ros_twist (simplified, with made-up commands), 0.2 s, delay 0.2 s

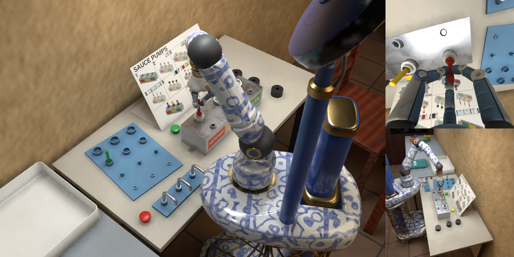R 291 -306 987, 1 1 -100, 95 30 1, 6, tips 0 -9 145, 10 6 145, -10 6 145. Base. Camera 90 937 2153, 13 -68 -72, -99 -17 -1

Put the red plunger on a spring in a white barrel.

twist: {linear: {x: -0.002, y: -0.001, z: -0.052}, angular: {x: 0.00, y: 0.00, z: 0.00}}
gripper: {position: 0.012}
thumb: {thumb_x: 0.000, thumb_y: 0.000, thumb_z: 0.000}
index: {index_x: 0.000, index_y: 0.000, index_z: 0.000}
middle: {middle_x: 0.000, middle_y: 0.000, middle_z: 0.000}
cmd_vel: {linear: {x: 0.000, y: 0.000}, angular: {z: 0.00}}
